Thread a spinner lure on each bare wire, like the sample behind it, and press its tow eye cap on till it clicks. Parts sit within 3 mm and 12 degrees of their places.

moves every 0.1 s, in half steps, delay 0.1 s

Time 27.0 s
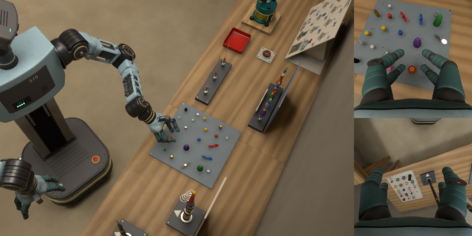C562 R407776325500600500574500567112t519434631i519566631m481566631r481434631e333736337 L511847414568570479470500405034t519525631i519475631m481475631r481525631e452822498

Le459542470
Le437558456
Le428562446
Le426558440
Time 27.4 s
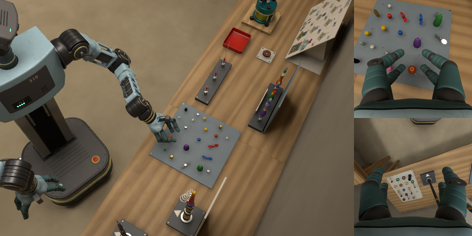C562 R407776325500600500574500567112t519434631i519566631m481566631r481434631e333736337 L511847414567571479470500405034t519525631i519475631m481475631r481525631e446827495

Le433546443
hold
hold
hold
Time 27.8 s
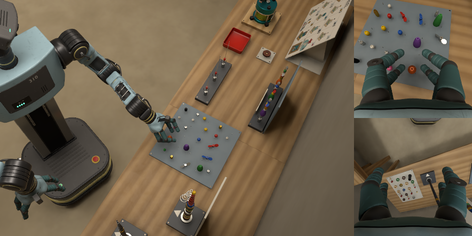C562 R407776325500600500574500567112t519434631i519566631m481566631r481434631e333736337 L510847414567571479470500405034t519525631i519475631m481475631r481525631e435835487

L500498502500498500500
hold
hold
L497502504
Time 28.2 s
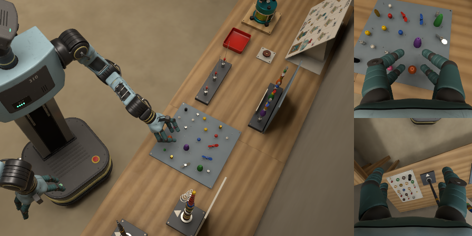C562 R407776325500600500574500567112t519434631i519566631m481566631r481434631e333736337 L511847415568571479471500404034t519525631i519475631m481475631r481525631e435836486

L497508506
L497514506
L497522504
L498528502
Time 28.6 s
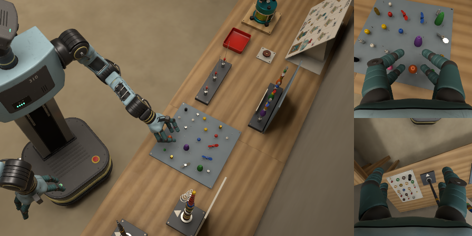C562 R407776325500600500574500567112t519434631i519566631m481566631r481434631e333736337 L510848415568571479471500404034t519525631i519475631m481475631r481525631e434836487

L498532502
L498530502
L498524502
L498514502
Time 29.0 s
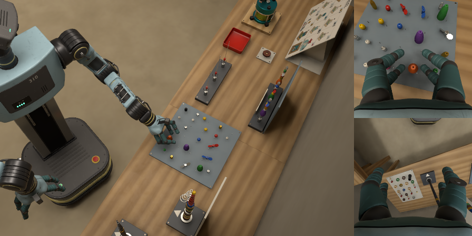C562 R407776325500600500574500567112t519434631i519566631m481566631r481434631e333736337 L510854415568571479471500404034t519525631i519475631m481475631r481525631e432836487

hold
hold
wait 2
L500502500
L500504500
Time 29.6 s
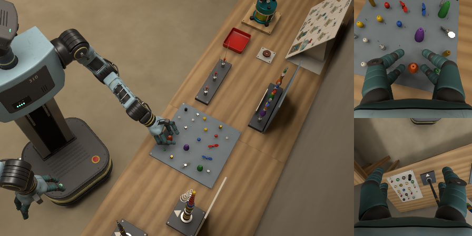C562 R407776325500600500574500567112t519434631i519566631m481566631r481434631e333736337 L510855415568571479471500404034t519525631i519475631m481475631r481525631e431836488

L500506500
L498506502
L498508502
L500498502
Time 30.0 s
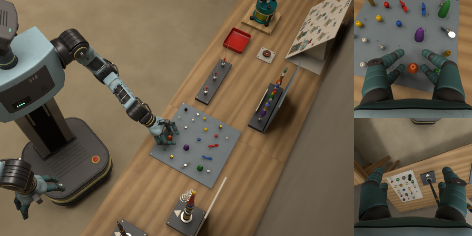C562 R407776325500600500574500567112t519434631i519566631m481566631r481434631e333735337 L510856415568570479471500404034t519525631i519475631m481475631r481525631e431836488

hold
hold
hold
hold
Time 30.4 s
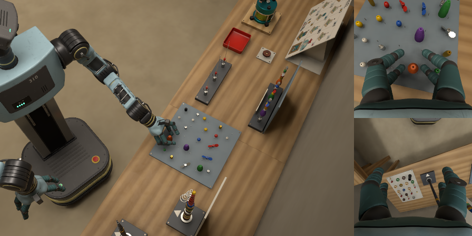C562 R407777325500600500574500567112t519434631i519566631m481566631r481434631e333736337 L511856415568571479471500404034t519525631i519475631m481475631r481525631e431837488

hold
L498500502t500494500i500505500m500504500r500495500
hold
Lt500494500i500505500m500504500r500495500
Lt500494500i500505500m500504500r500495500
Lt500494500i500505500m500504500r500495500
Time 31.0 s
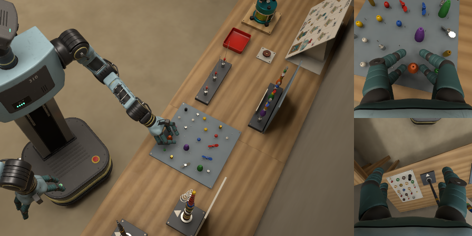C562 R407776325500600500574500567112t519434631i519566631m481566631r481434631e333735337 L510856415568571479471500404024t519519631i519479631m481478631r481521631e431837488

Lt500494500i500505500m500504501r500495500
Lt500494500i500505500m500504501r500494500
Lt500494500i500505500m500505500r500494500
Lt500494500i500505500m500500499r500499500
